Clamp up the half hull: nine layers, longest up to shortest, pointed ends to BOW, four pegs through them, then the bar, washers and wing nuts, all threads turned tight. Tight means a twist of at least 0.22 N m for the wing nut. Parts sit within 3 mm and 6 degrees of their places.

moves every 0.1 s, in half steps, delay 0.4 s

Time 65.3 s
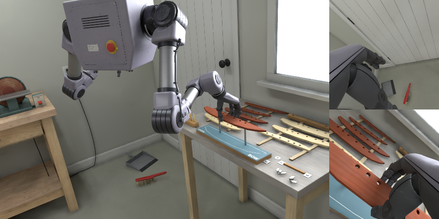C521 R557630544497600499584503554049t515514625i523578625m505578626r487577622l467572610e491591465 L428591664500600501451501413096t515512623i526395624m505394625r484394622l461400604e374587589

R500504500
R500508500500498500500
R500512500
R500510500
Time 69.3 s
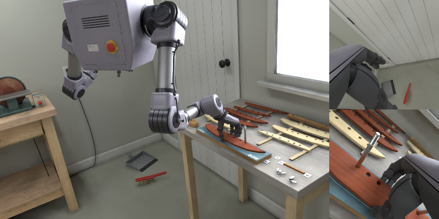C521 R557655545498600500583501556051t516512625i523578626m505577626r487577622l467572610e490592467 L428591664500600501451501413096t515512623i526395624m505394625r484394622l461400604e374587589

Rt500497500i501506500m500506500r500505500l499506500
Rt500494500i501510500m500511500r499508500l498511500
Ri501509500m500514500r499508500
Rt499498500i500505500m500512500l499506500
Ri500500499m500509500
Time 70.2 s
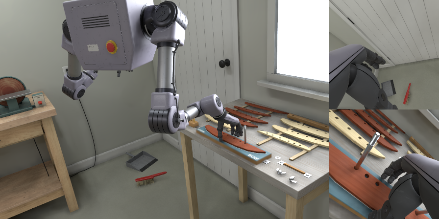C521 R557655545498600500583502555072t516505625i524590626m505594625r486587622l464585610e490592467 L428591664500600501451501413096t515512623i526395624m505394625r484394622l461400604e374587589

Rm500498500
R502486499498500501500m500498500
R504462499
R533458499
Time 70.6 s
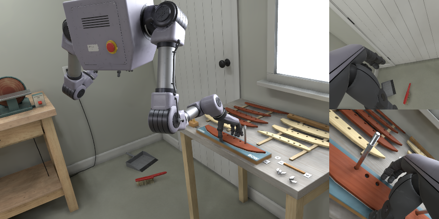C521 R557655545498600500583502555068t515506625i524588625m505589625r486587622l463587610e490592467 L428591664500600501451501413096t515512623i526395624m505394625r484394622l461400604e374587589

R574474500500502500500
R605490501
R614498502
R611502501
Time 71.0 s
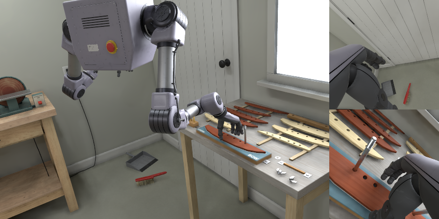C521 R558651545498600499583502555067t515506625i524587625m505587625r486587622l463587610e493592466 L428591664500600501451501413096t515512623i526395624m505394625r484394622l461400604e374587589

R611502501502502499500
R611502501
R611502501500502497500
R611500501
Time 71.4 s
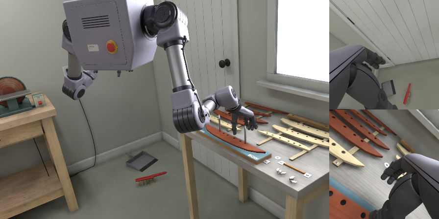C521 R579649545497600499584503555067t515506625i524587625m505587625r486587622l463587610e520590463 L428591664500600501451501413096t515512623i526395624m505394625r484394622l461400604e374587589

R610500500
R611502501500500497500
R611502501
R612502503500502497500
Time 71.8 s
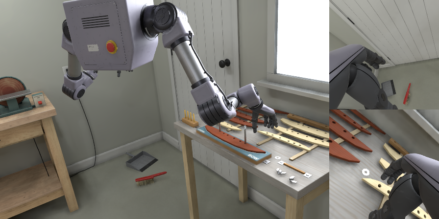C521 R602649546498600500584502554067t515506625i524587625m505587625r486587622l463587610e538586467 L428591664500600501451501413096t515512623i526395624m505394625r484394622l461400604e374587589

R611502501
R611502501500502497500
R612502503
R589518503
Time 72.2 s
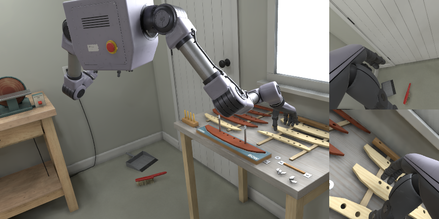C521 R626650546499600500584501554067t515506625i524587625m505587625r486587622l463587610e551583478 L428591664500600501451501413096t515512623i526395624m505394625r484394622l461400604e374587589

R554540503
R518552501
R504546502
R498528501
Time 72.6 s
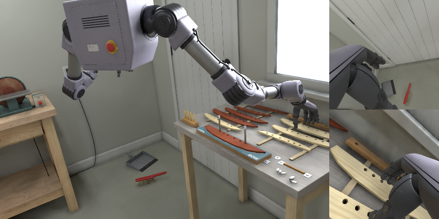C521 R649650546499600501585500553067t515506625i524587625m505587625r486587622l463587610e562579498 L428591664500600501451501413096t515512623i526395624m505394625r484394622l461400604e374587589

R498512501
hold
hold
Rl500501500
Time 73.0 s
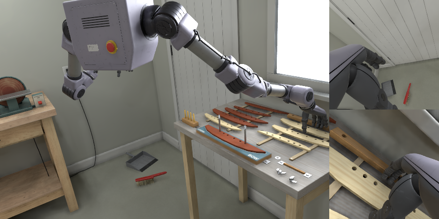C521 R654659546499600501585500553067t515506625i524587625m505587625r486587622l463587610e564576510 L428591664500600501451501413096t515512623i526395624m505394625r484394622l461400604e374587589

Rt500503500i500496500m500496500r500497499l501497500
Rt500504500i500495500m500495500r500496499l501496500
Rt500504500i500495500m500495500r500495500l501497500
Rt500504500i500495500m500495500r500495500l500501499
